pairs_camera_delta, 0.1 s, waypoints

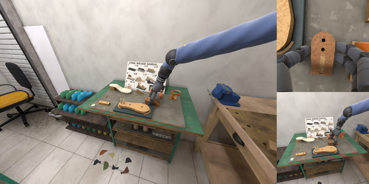R 102 61 743, -29 78 55, 27 -49 83, 64, tips 0 -44 177, 15 43 178, -15 42 178. Base. Head -9 30. Camera 474, 0 -87 -50

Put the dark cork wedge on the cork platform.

position x=+0 y=+0 z=+0 rotation rx=+0.6 ry=+0.3 rz=+0.0 grip=-6 thumb thumb_x=+0 thumb_y=+5 thumb_z=+0 index index_x=+0 index_y=-5 index_z=+0 middle middle_x=+0 middle_y=-5 middle_z=+0 | base forward=+0 left=+0 turn_left=+0.0 | head pan=+0.1 tilt=+0.1
